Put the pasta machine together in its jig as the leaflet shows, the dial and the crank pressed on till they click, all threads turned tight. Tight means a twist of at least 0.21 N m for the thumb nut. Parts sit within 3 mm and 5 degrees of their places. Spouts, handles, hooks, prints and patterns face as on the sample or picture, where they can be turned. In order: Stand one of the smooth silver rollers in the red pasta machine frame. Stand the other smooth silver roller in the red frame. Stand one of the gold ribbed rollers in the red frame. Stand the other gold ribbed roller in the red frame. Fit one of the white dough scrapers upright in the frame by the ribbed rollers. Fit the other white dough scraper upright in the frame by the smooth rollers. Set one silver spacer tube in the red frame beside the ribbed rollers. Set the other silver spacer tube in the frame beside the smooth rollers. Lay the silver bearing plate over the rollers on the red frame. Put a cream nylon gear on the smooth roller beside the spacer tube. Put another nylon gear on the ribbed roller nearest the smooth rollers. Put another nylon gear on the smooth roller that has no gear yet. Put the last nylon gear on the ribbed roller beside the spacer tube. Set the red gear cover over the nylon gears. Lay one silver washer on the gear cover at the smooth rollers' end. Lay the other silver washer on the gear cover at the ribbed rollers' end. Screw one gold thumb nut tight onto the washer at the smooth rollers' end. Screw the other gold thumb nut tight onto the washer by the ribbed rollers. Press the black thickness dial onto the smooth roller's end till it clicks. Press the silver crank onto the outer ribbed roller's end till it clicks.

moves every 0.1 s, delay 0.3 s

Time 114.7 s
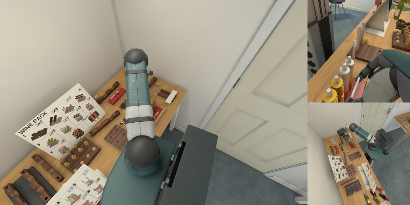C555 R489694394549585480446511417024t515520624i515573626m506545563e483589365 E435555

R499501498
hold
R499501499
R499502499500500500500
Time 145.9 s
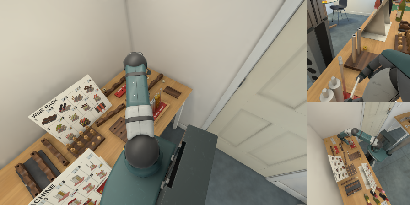C555 R488694395554579472442511419024t515519624i515573625m506545563e482595366 E435555

R501500501
hold
R501501501
R501501501500500500500
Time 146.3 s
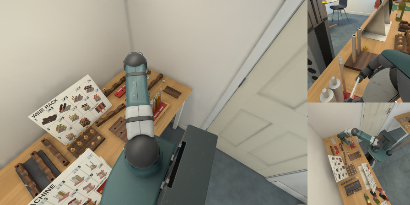C555 R488694395554579472442511419024t515519624i515573625m506545563e482595366 E435555

R500501500
R500501500
R499501499
R499501498t499514498
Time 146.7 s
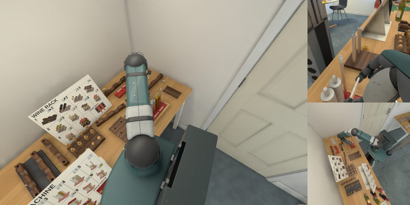C555 R488694395554579472442511419024t515519624i515573625m506545563e482596366 E435555

R499501498
R499501498
R499501499
R499502500
